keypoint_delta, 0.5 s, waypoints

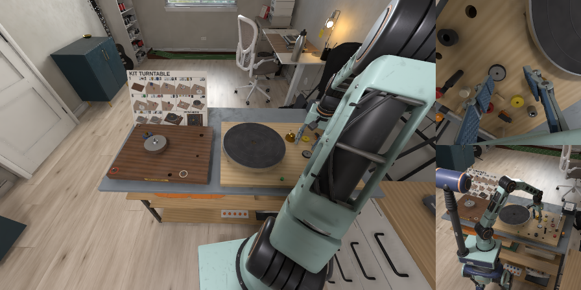R 392 535 497, 4 100 7, -86 0 52, 60. Base. Camera 640, 0 74 67, 100 0 0

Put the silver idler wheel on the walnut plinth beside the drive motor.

R531527496501500496505501503
